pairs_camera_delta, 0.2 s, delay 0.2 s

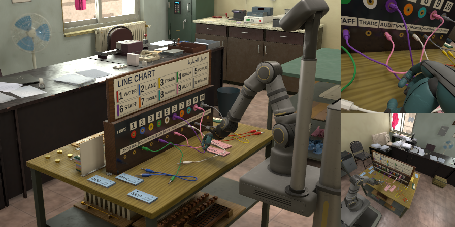R 152 169 2223, -49 84 24, -8 -32 95, 15, tips 14 21 91, 14 59 91, 6 37 63. Base. Camera 942, -1 -95 -32

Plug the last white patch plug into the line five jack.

position x=-45 y=+41 z=-9 rotation rx=+0.1 ry=-7.9 rz=-3.4 grip=+1 thumb thumb_x=+0 thumb_y=-1 thumb_z=+0 index index_x=+0 index_y=+1 index_z=+0 middle middle_x=+0 middle_y=+0 middle_z=-1 | base forward=+0 left=+0 turn_left=+0.0
